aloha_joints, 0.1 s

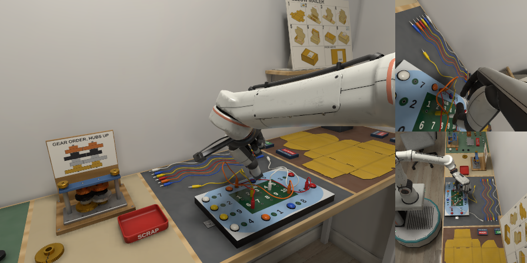R joints -4 -6 112 -69 62 23, 573 -127 82, -10 -50 -86, 94 -33 9, 8, tips 24 46 154, 25 88 157, 9 62 106, -14 57 94, -30 55 85. Torso joints 296. Base. Camera 90 313 419, 84 -44 -31, -48 -88 -3
[-0.071, -0.107, 1.957, -1.207, 1.082, 0.401, 0.06, 0.024, 0.046, 0.154, 0.025, 0.088, 0.157, 0.009, 0.062, 0.106, -0.014, 0.057, 0.094, -0.030, 0.055, 0.085, 0.296, 0.000, 0.000, 0.000]

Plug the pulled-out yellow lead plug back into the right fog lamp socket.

[-0.018, -0.099, 1.903, -0.980, 0.980, 0.343, 0.06, 0.024, 0.046, 0.154, 0.025, 0.088, 0.157, 0.009, 0.061, 0.105, -0.014, 0.057, 0.093, -0.030, 0.055, 0.085, 0.296, 0.000, 0.000, 0.000]
